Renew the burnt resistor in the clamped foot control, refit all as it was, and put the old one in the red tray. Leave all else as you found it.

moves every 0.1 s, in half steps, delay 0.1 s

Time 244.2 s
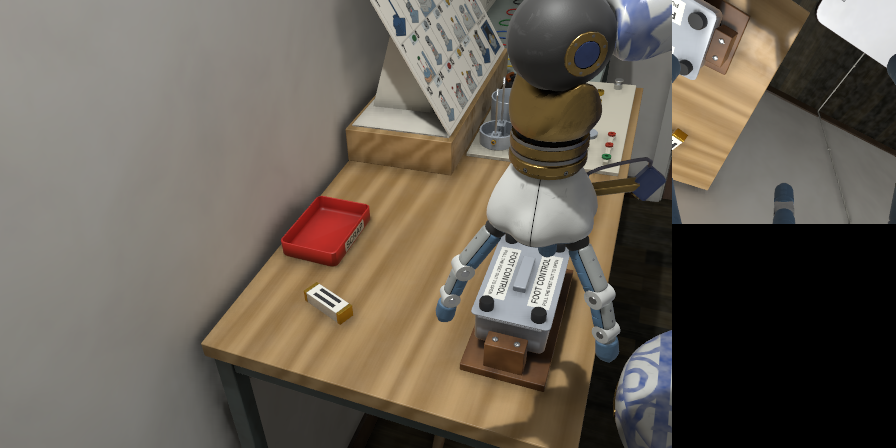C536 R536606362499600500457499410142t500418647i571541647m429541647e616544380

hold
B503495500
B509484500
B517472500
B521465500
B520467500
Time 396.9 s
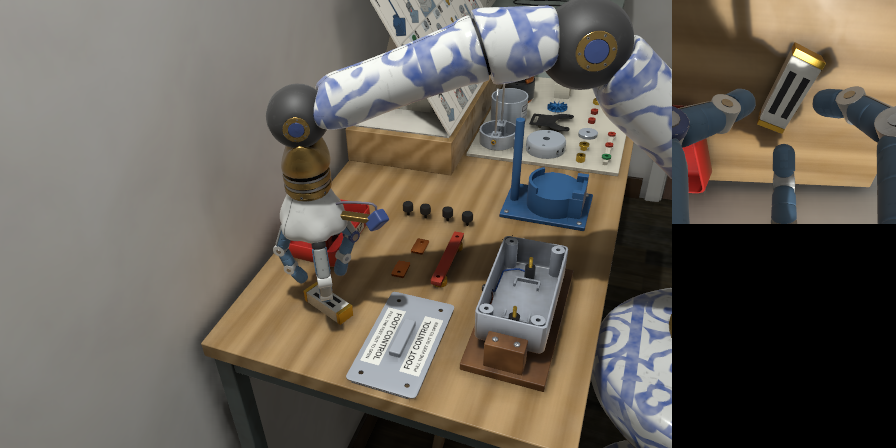C536 R481645419499600500425500434046t500469646i527516646m473516646e561568417

hold
hold
R498516498
R497532497
R498534500
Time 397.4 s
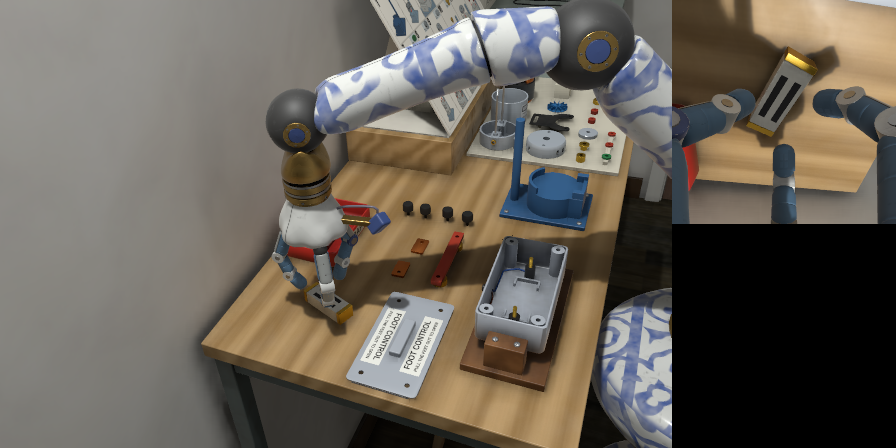C536 R481648418499600500425500433046t500469646i527516646m473516646e560569417

R500526500
R500514500
hold
hold
hold
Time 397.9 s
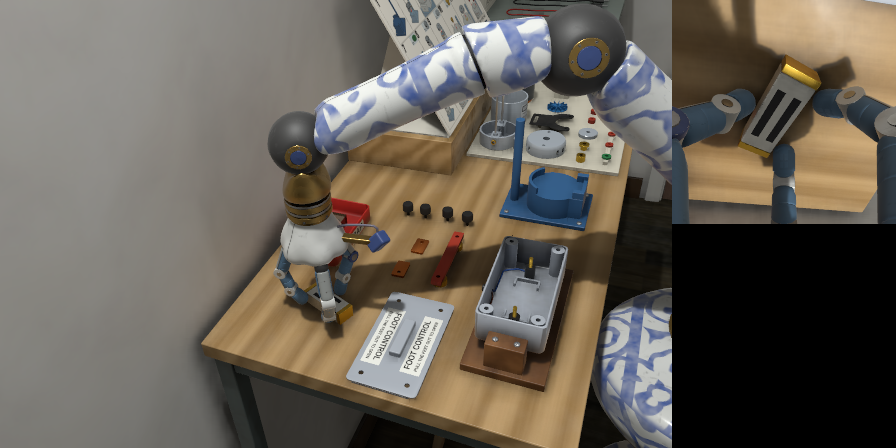C536 R481653418499600500425500433046t500469646i527516646m473516646e560570417

Rt500505500i496497500m505497500
Rt500511500i491494500m509495500
Rt500511500i490494500m510494500
Rt500501499i498499499m503498499
Rt500504497i496496497m505496497
Rt500506496i495495496m506494495
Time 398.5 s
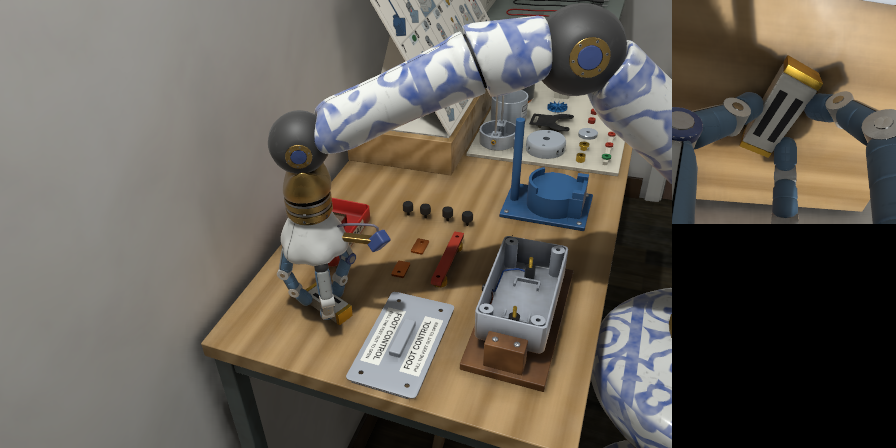C536 R481653418499600500425500433034t500474647i521513647m479513647e560570417

R500498500m504495497
R500494500500498500500t500510497i494494498m505494498
R500490500i495494498
R500488500i496494498m504494498
R500484500
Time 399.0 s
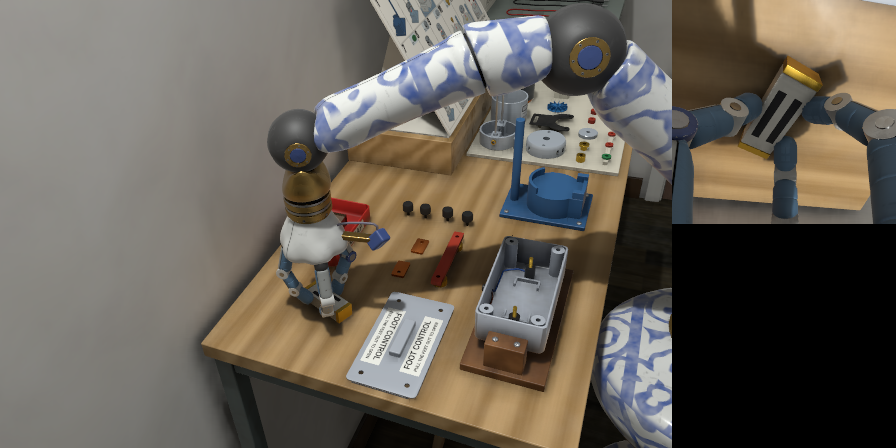C536 R481651418499600500426500433030t500474646i519512645m482512646e560569417

R502478500
R502480500
R500488500
Rt500509497i497493498m503493498
hold
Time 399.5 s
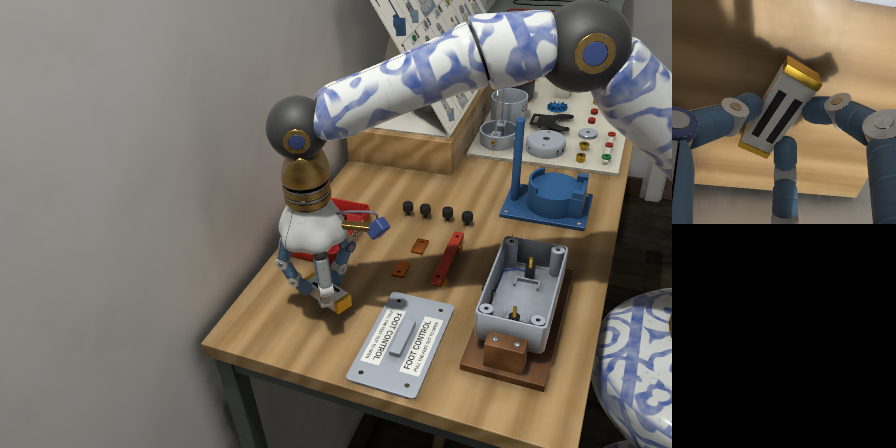C536 R481647418499600500426500433030t500474647i519512645m482512645e561569417

hold
R517486498500512500500
R538474494500524500500
R561466491500532500500
R576466489500540498500i498493498m502493498
